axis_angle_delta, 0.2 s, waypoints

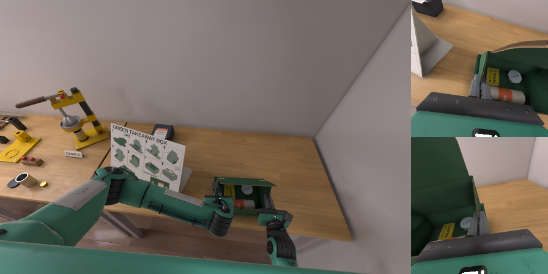R 456 -243 1002, 97 -1 -25, -1 -100 -1, 2. L 457 -25 1008, 74 2 -68, 5 -100 2, 2. Base. Camera 132 5 1733, 67 5 -74, 7 -100 0

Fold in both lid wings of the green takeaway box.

right position: -0.1 -0.1 -0.4; rotation: -0.57 -0.78 0.27 1.6; gripper: 0.0
left position: -0.2 0.0 -0.3; rotation: 0.25 -0.89 -0.39 1.8; gripper: 0.0
base: -0.1 0.0 0.0
